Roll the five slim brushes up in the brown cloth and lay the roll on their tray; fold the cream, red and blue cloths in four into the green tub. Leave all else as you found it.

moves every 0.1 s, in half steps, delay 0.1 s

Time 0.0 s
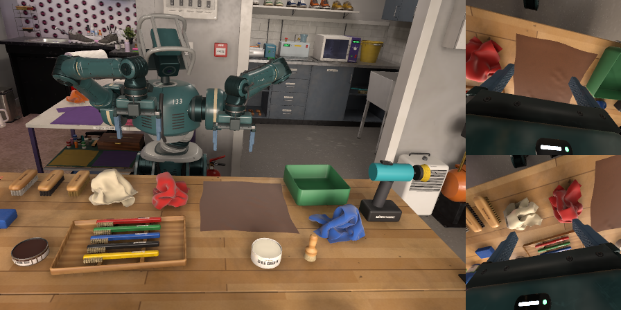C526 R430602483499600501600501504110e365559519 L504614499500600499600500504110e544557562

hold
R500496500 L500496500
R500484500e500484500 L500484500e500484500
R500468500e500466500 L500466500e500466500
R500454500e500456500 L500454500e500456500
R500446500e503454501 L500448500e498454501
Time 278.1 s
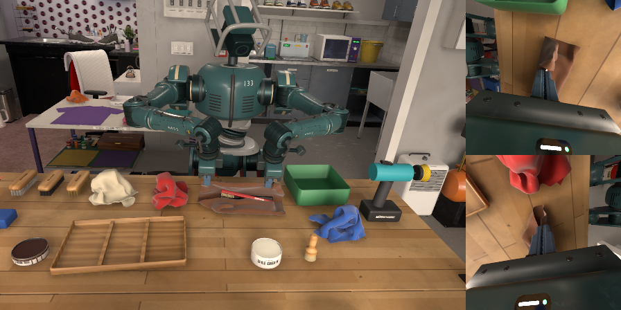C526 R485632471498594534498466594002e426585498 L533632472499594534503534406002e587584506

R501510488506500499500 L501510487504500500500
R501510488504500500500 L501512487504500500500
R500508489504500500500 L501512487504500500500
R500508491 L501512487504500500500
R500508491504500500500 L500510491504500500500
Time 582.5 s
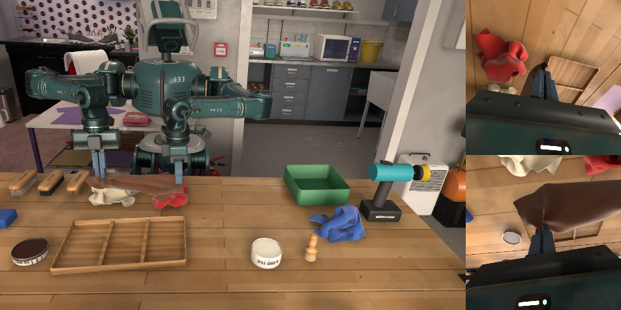C526 R413616443504598482598500521003e351566499 L464623454502600492520492402003e523576504

B500485500
B500490500
hold
R504500500501500502500
hold
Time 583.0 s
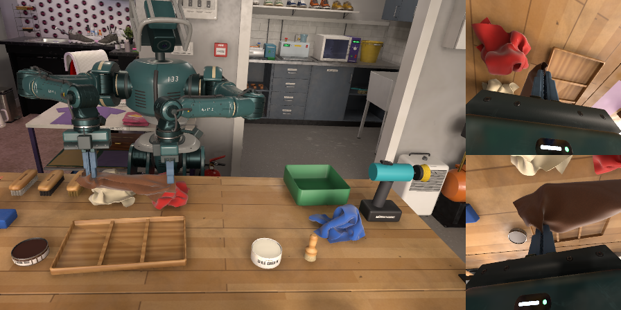C526 R408616443504598482598500521003e346566499 L459623454502600492520492402003e517576504

hold
hold
hold
R500500500
R502504499497500499500 L502504499
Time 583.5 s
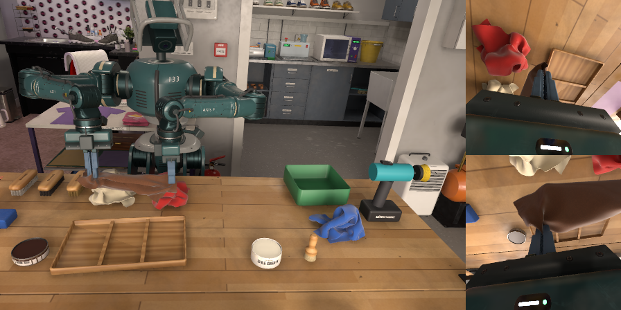C526 R408616443503598483598500521003e347566499 L459623454502600492520492402003e518576504

R504510498496500500500 L504510498497500499500
R504514498493500499500 L505516498496500500500
R505518498490500498500 L505520498496500500500
R505520498490500498500 L505520498496500500500
R507520497490500498500 L505522498496500500500
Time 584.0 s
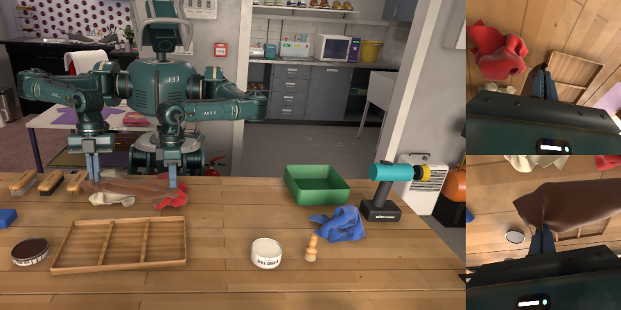C526 R409619443505597477598500520003e345568499 L460626453502599489520489403003e519577504

R507520497490500498500 L507524497495498498500
R507522497488498499500 L507524497495498498500
R507522495488498499500 L507522497496500500500
R505520496488500499500 L507522497496500500500
R505518496490500498500 L507520495493500499500
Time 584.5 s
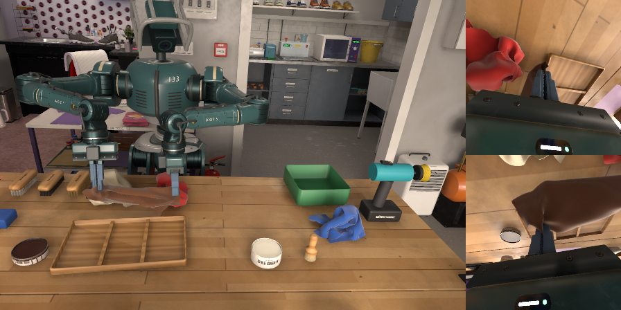C526 R411625441507594467598500521003e343571499 L462633452503599485521485403003e521580505

R507516495490500498500 L507516495493500499500
R505512496490500498500 L507512495495500498500
R504508494490500498500 L504508494496500500500
R502506490492500497500 L502504490496500500500
R501504488493500499500 L503504488495500498500
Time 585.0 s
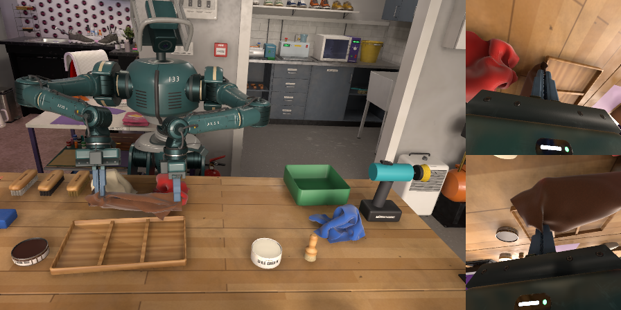C526 R413629440509591458598500521003e342573499 L464636451504598480520479404003e522582506

R502502484493500499500 L503502486495500498500
R503502481493500499500 L503502481496500500500
R501502478494500501500e507500497 L503502477496500500500
R500502476496500500500e509500496 L502502475495500498500
R501502473495500498500e509502496 L503502472495500498500
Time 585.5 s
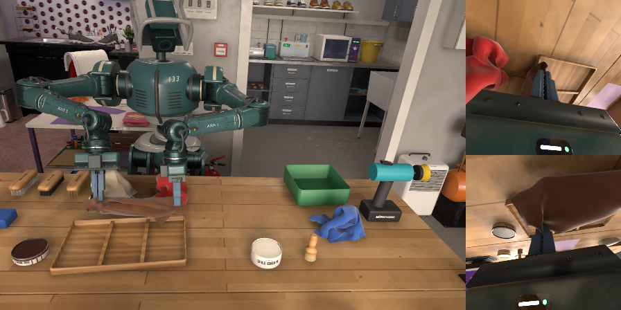C526 R413630435510588453598500521003e343574499 L464637446505597475520475405003e521583506

R501502473493498499500e509502496 L502500471496500500500
R503500472493498499500 L502500471496500500500
R501500473495500498500 L503500472495500498500
R501502473495500498500 L503500472495500498500
R502500475494500501500 L501500473496500500500
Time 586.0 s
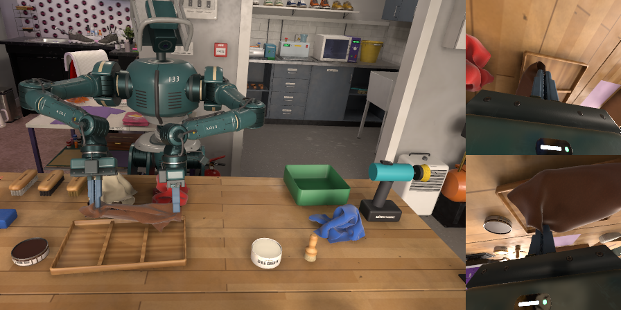C526 R414630427511585449598500521003e345575498 L465637438506596472520471406003e518583504

R503500477494500501500 L502502475494500501500
R500500476493500499500 L503502477493500499500
R500500476493500499500 L502500475495500498500
R500500476493502499500 L501500473495500498500e487494495
R502500475493502499500 L503500472493500499500
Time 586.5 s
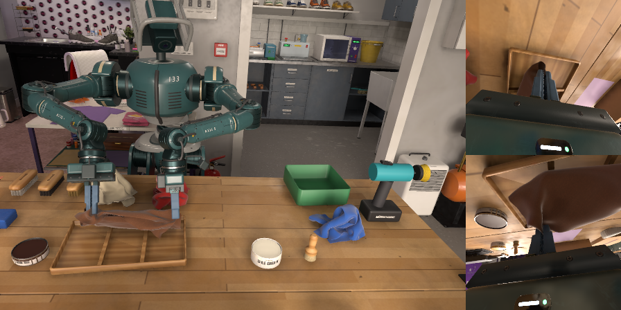C526 R414631421512582444598500521003e348577497 L466638431507594467519466408003e515584503

R502500475495500498500 L504498474
R502500475495500498500 L502500475496502500500
R500500476493502499500 L500502476493502499500
R501500478 L502502479
R503500481496500500500 L503500481496500500500
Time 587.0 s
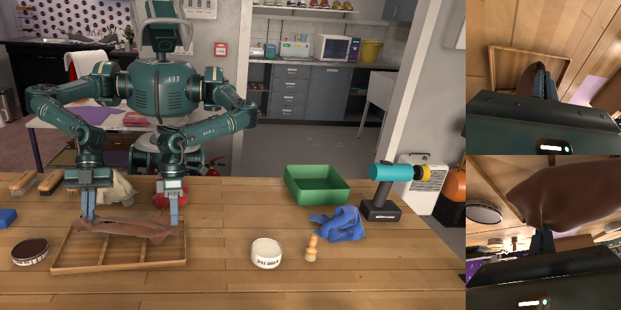C526 R415631414512578439598500519003e351579496 L466638424508592462518461410003e512584501

R503500486496500500500 L502500484
R500500489 L501500487497500499500
R499500494497500499500
hold
hold
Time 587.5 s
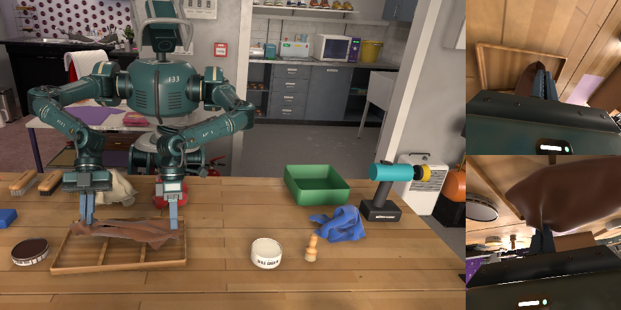C526 R415631411513576437598500519003e353580495 L466638421508592460518460410003e509584501

hold
hold
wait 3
R499500494 L501500493497500499500
R501500487498500501500 L503500486496500500500
R503500481e514496498 L503500481496500500500
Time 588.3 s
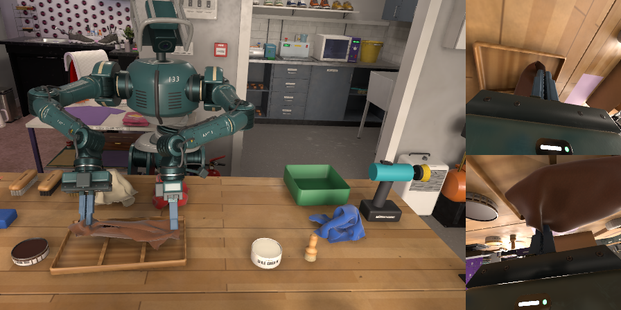C526 R415631410513576437598500519003e353580495 L467638420508591459518458411003e509584501

R504500479497500499500 L504500479495500498500
R501498478496500500500 L504500479493500499500
R502502479 L502500479493500499500
R502502484497500499500 L502500484
R502502490 L502502490497500499500
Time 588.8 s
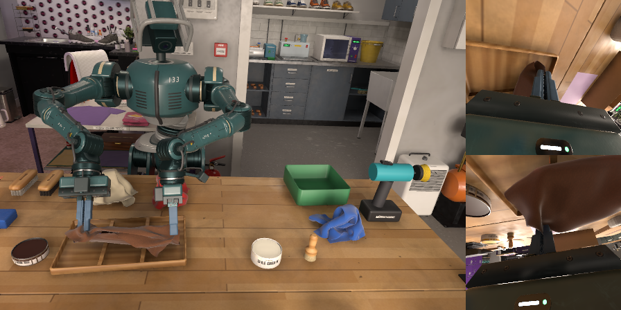C526 R416631404513575435598500519003e357581494 L467638414509589455517454413003e507585500

R500502496 L500504496
R500506500 L502504499
R498510501 L501506502
R498512501 L501508502
R499512503 L501508502
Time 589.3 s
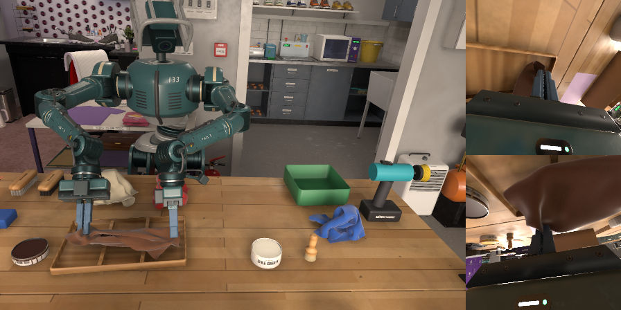C526 R416633403513574434598500519003e358582494 L468639413509588454517453413003e506586500

R499510503 L501508502
hold
hold
hold
R501500502 L501498502498500501500
R500500504498500501500 L500500504497500499500
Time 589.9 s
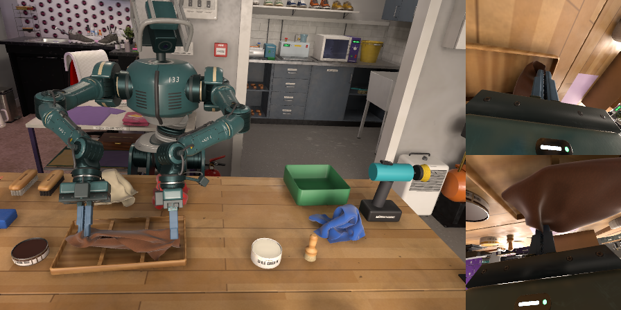C526 R416635404513574434598500519003e358583494 L468641414509588454517453413003e506586500

R498500510 L500500509497502499500
R499500512497502499500 L498500510496502500500
R498500510 L498500510496500500500e512492503
R498502510497500499500 L498502510497500499500
R499502512497500499500 L500500509497500499500
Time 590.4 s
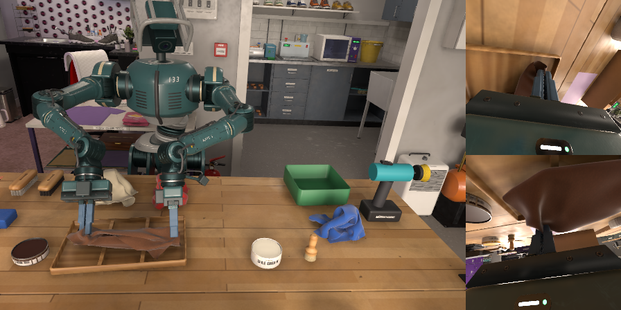C526 R416635406513573433598500518003e355583495 L467641416509587451516451415003e509586501

R499502512 L500502511496500500500
R498500510498500501500 L500500511
R498500510 L498500510497502499500
R498502510497502499500 L500500509497502499500
R498502510496502500500 L500500509496500500500
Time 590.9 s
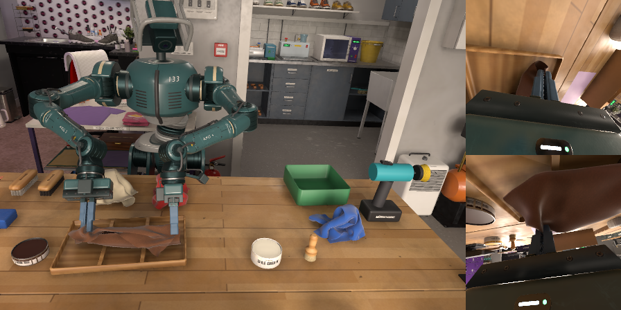C526 R415635409513572432598500518003e352583495 L467641418509585449515448416003e512586502

R499502512 L500500509496500500500
R499500512498500501500 L499502512497500497500
R498500510 L499502512497500499500
R497502508497500499500 L499500507497500499500
R498500505 L500500504
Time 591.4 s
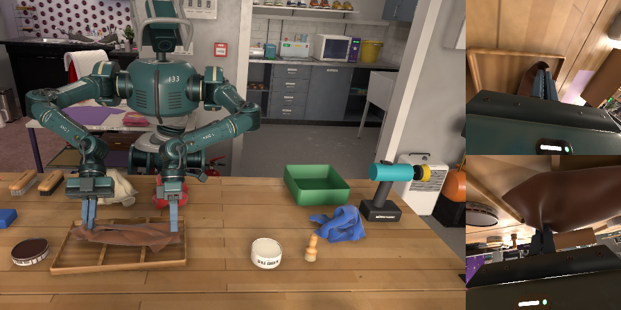C526 R415636412512570430598500518003e350583496 L467641421510583446515445418003e515586503

hold
R500500500
hold
hold
hold
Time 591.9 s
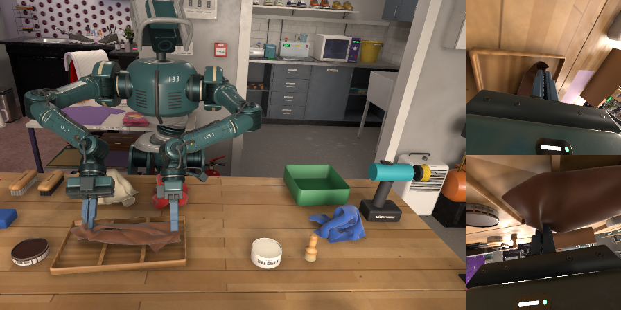C526 R415636412513569429598500518003e349583496 L467641422510583445515444418003e515586503

hold
hold
hold
hold
R499504503 L501502502
R499508503
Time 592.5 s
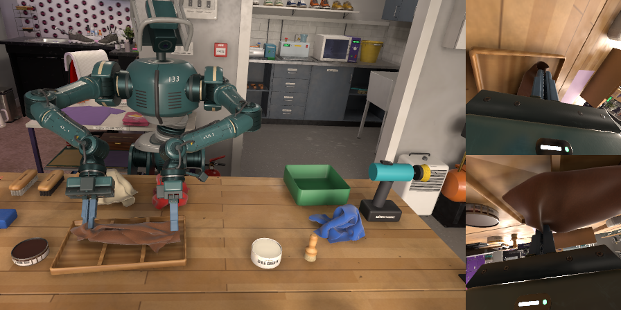C526 R415636412513569429598500518003e349583496 L467641422510583445515444418003e515586503

R499510503 L501504502
R499512503 L501504502
R500512504e500498500 L501504502
R500512504 L501504502
R500510504 L502504504
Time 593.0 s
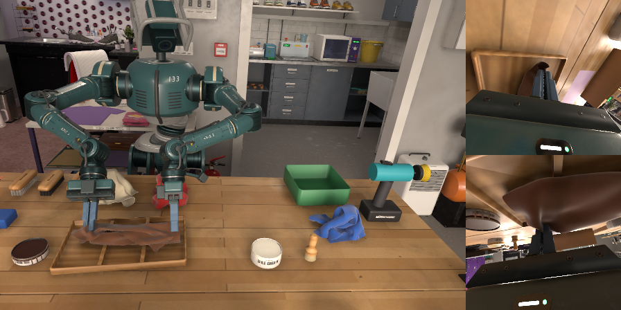C526 R415639413513569429598500517003e349584497 L466642422510583445515444418003e516586503

R500512504 L500504504
R499510503 L501504502
R499510503 L501504502
R499510503 L501504502
R500500500 L500500500
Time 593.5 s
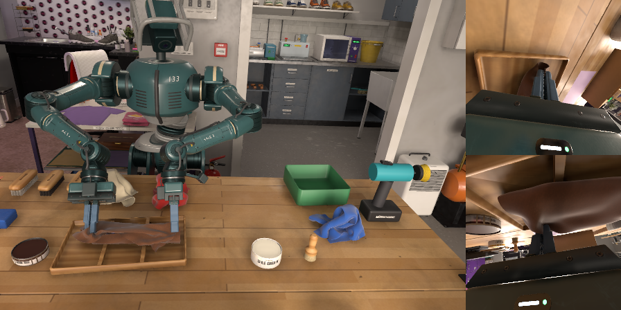C526 R415641414513569429598500518003e348585497 L466643423510583445515444418003e516587503

hold
hold
hold
hold
hold
hold
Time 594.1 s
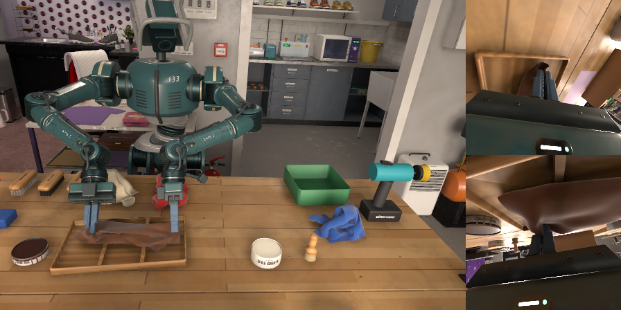C526 R415641414513569429598500518003e349585497 L466643423510583445515444418003e516587503

hold
hold
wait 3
R499490498503500501500 L502496499
R499480498 L501490497
R500472496503500501500 L503484497498500501500
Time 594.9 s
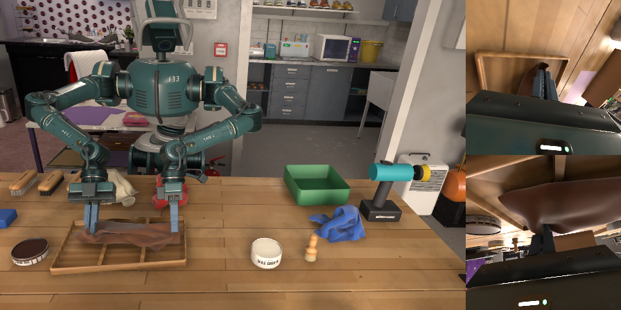C526 R415640414513570430598500518003e349585497 L466643423510583445515444418003e516587503

R500472496504502500500 L502484495
R501476493 L502488495
R500482491503500501500 L502492495
R500490489 L502494490
R502496484 L502498484
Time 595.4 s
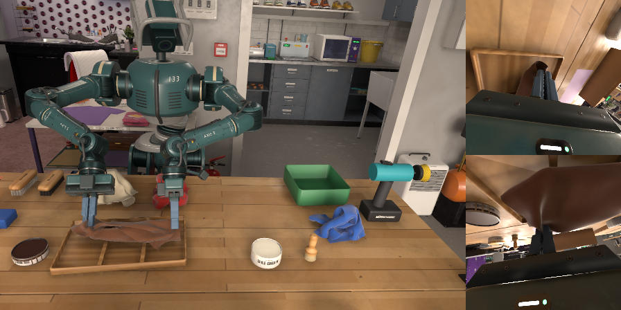C526 R415634412512572432599500517003e350581496 L467639422510583445515444419003e516585503

R503500477 L503500477
R505500472 L505502472
R503500468 L505500467
R503500468 L505500467
R503500468 L504500470
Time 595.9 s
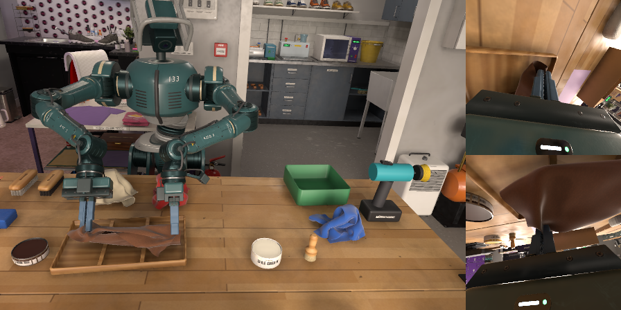C526 R416633406512572432599500517003e355582495 L468639415509583445515444418003e512586502

R503498472 L503500472
R502498479 L504498479
R501500487 L503500486
R499506494
R499510498e501498502 L502504499
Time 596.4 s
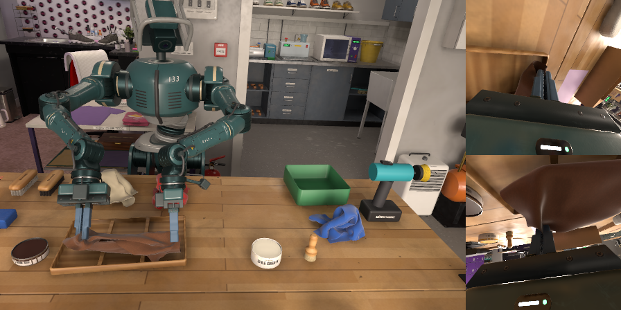C526 R417633399512572432599500517003e362584494 L469639408510583445515444418003e506587500

R499514503 L501506502
R499516503 L501510502
R499518503 L501510502
R500514500 L501508502
R500508500
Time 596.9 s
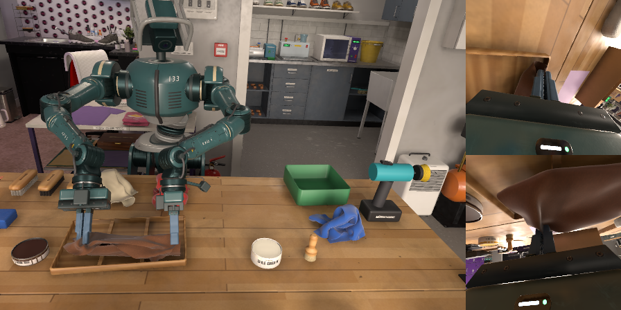C526 R417637399512572432599500517003e362585494 L469641408509583445515444419003e506588500

hold
hold
hold
R499504503 L500502500
R499506503 L501502502
R499508503 L500502504
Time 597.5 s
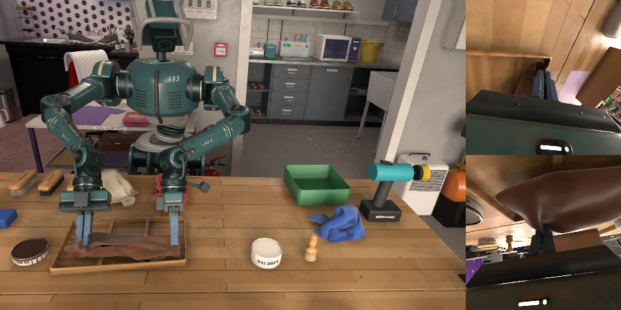C526 R417639400512572432599500517003e362586494 L469642409510583445515444419003e507588500

R497510503 L500502504
R498512505 L500504504
R498512505 L500504504
R497510503 L502504504
R499508503 L502502504
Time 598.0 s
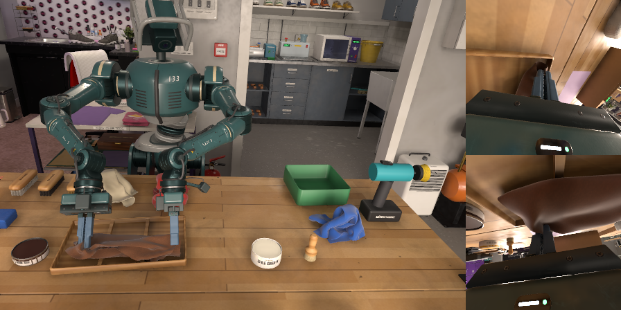C526 R416641401512572432599500517003e361587494 L469642410509583445515444419003e507588500

R500498500 L500500500
R499496498
hold
hold
hold
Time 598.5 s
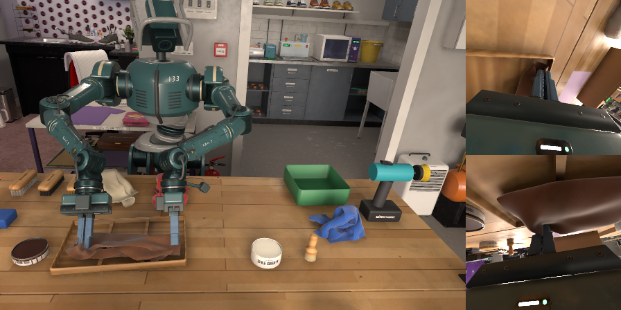C526 R416642401512572432599500517003e361587494 L469643410509583445515444419003e508588501

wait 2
R500500504 L500500504
R498500510 L500500509
R496500511 L500500511
R499500512 L500500511
R498500510 L500500511
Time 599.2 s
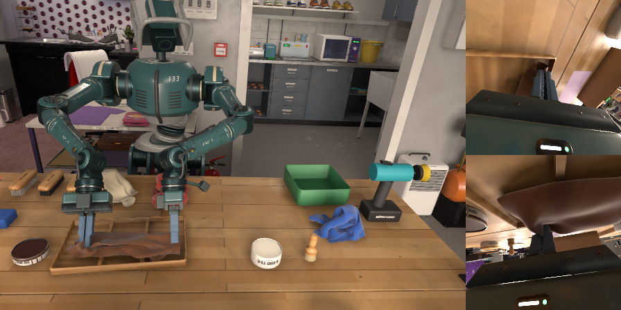C526 R416642403512572432599500517003e359587494 L468642412509583445515444419003e509588501

R498500510 L500500511
R499500512 L499500512
R499502512 L499500512
R498502510 L499500512
R498500510 L500502511
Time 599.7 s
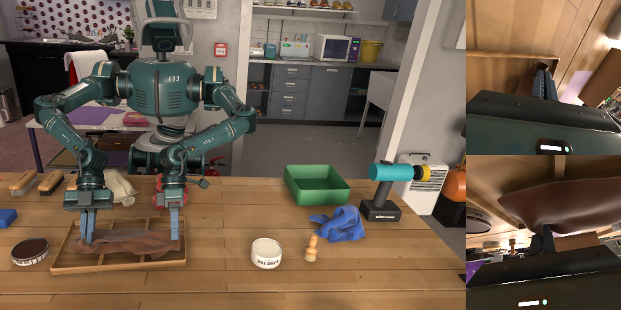C526 R416642406512572432599500517003e356587495 L468642415510583445515444419003e511588502

R499500512 L500502511
R499500512 L500500511
R498502510 L499500512
R496502511 L499500512
R497502512 L499500512
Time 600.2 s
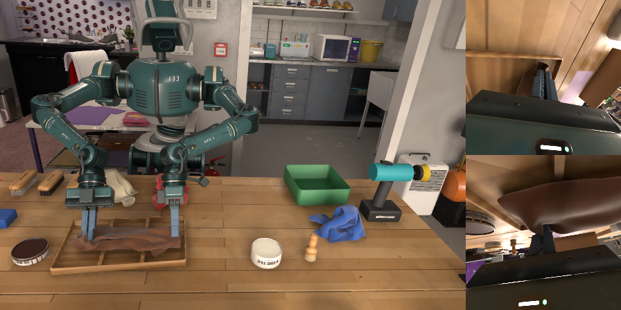C526 R415642409512572432599500517003e354586495 L467643418509583445515444419003e514588502

R499500512 L500500511
R500500509 L500502509
hold
R498500501 L501500502
hold
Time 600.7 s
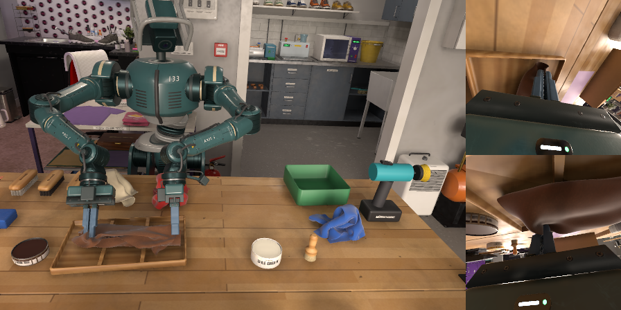C526 R415642411512572432599500517003e352586496 L467643420510583445515444419003e515588503

hold
hold
hold
hold
hold
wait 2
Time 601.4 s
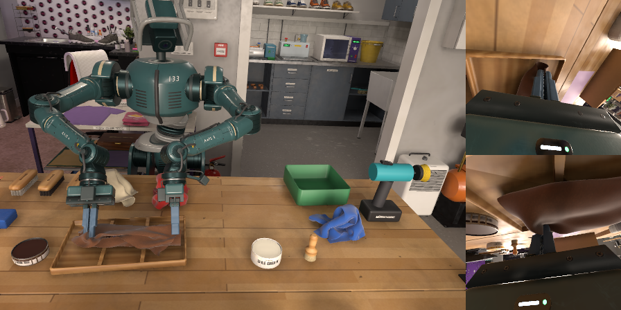C526 R415642411512572432599500517003e352586496 L467643420509583445515444419003e515588503

hold
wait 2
R499500503501500502500 L500502504502500499500
R498500505503498501500 L498502510506500499500
R498500510504498500500 L497502514509498500500
R499500512505498502500 L497500514510498502500
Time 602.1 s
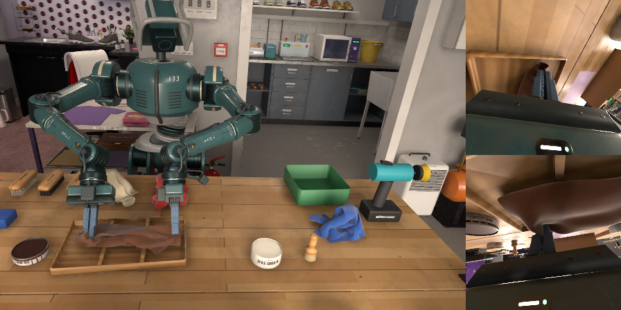C526 R415642412512573432598500518003e351586496 L467643421509584447515446417003e515588503

R499500512505496502500 L496502517512498503500
R499500512505496502500 L497502519512496503500
R499498512507498501500 L496502521512496501500
R499498512507496501500 L496504521513496501500
R497500512507496501500 L495504519514496503500
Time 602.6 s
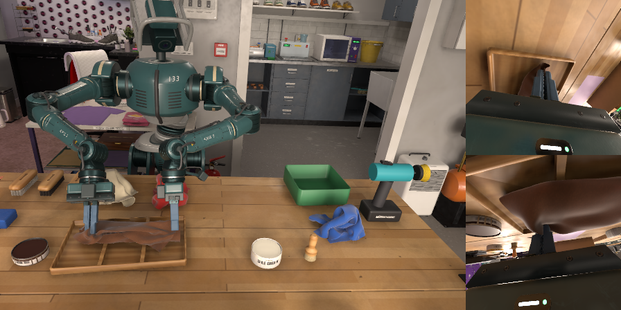C526 R415642415513576437598500520003e350585496 L466643426509589456518455413003e515588503

R497500512505498502500e495486502 L495504519514498503500
R499500512505498502500e496486502 L497502519512498501500
R500500511505496502500e495492502 L498502516510498502500
R500502509505498502500e496500502 L499504513510498502500
R498498505 L500500509507498501500
